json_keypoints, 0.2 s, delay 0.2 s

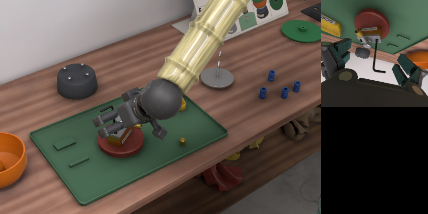R 694 128 124, 68 -13 -72, 19 98 0, 112. Camera -2 807 957, 50 -59 -63, -75 -66 3
{"arm": {"points": [612.2, 144.0, 210.2, 681.7, 63.1, 124.3, 707.0, 192.7, 124.2]}}

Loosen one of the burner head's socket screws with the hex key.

{"arm": {"points": [629.2, 145.6, 226.2, 700.4, 65.9, 140.6, 697.0, 195.9, 118.4]}}
